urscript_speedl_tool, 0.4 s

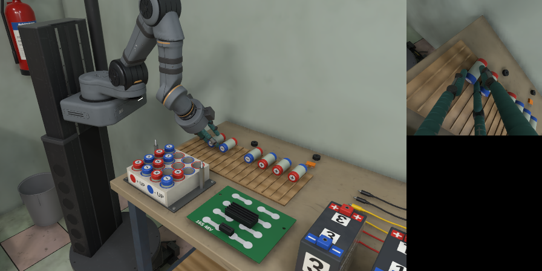R 33 532 991, 43 76 49, 50 -65 57, 38. Base. Camera 563, 0 46 89, 100 0 0

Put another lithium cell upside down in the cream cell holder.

speedl(in_tool([-0.012, 0.057, -0.109, 0.15, 0.10, 0.13]), a=5)
rq_move(200)
set_base([0.000, 0.000, 0.000])
